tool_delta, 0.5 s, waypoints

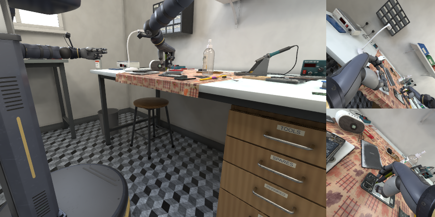R 16 39 958, 9 99 13, 63 -16 76, 22, tips 14 28 124, 24 66 125, 6 65 125, -10 40 61, -22 39 56. L -383 -48 1110, 97 0 -24, -24 0 -97, 35, tips 15 -22 124, 24 -72 125, 6 -72 125, -10 -40 66, -22 -39 59. Base. Camera 856, 0 29 96, 100 0 0

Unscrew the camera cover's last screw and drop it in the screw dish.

R502500504499485586501t501500501i500500500m501500501r500500505l500500504 L499499500500500500499t500500500i500500500m500500500r500500500l500500499 B500500500
